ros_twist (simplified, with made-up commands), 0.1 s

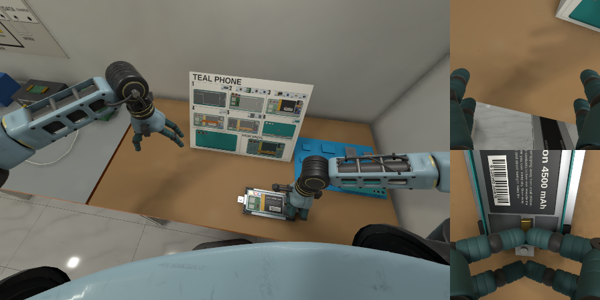R 251 -263 17, -15 -1 -99, 95 -28 -14, 0, tips 19 -7 109, 19 8 110, -19 5 108, -19 -7 108. L 461 160 189, 0 0 -100, 0 -100 0, 112, tips 19 66 131, 19 -66 131, -19 -66 131, -19 66 131. Base. Camera 121 -8 665, 51 -6 -86, -11 -99 0

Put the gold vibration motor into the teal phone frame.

right_twist: {linear: {x: 0.003, y: 0.001, z: -0.008}, angular: {x: 0.04, y: -0.04, z: 0.03}}
right_gripper: {position: 0.000}
right_thumb: {thumb_x: 0.000, thumb_y: 0.000, thumb_z: 0.000}
right_index: {index_x: 0.000, index_y: 0.000, index_z: 0.000}
right_middle: {middle_x: 0.000, middle_y: 0.000, middle_z: 0.000}
right_ring: {ring_x: 0.000, ring_y: 0.000, ring_z: 0.000}
left_twist: {linear: {x: 0.000, y: 0.000, z: 0.000}, angular: {x: 0.00, y: 0.00, z: 0.00}}
left_gripper: {position: 0.112}
left_thumb: {thumb_x: 0.000, thumb_y: 0.000, thumb_z: 0.000}
left_index: {index_x: 0.000, index_y: 0.000, index_z: 0.000}
left_middle: {middle_x: 0.000, middle_y: 0.000, middle_z: 0.000}
left_ring: {ring_x: 0.000, ring_y: 0.000, ring_z: 0.000}
cmd_vel: {linear: {x: 0.000, y: 0.000}, angular: {z: 0.00}}
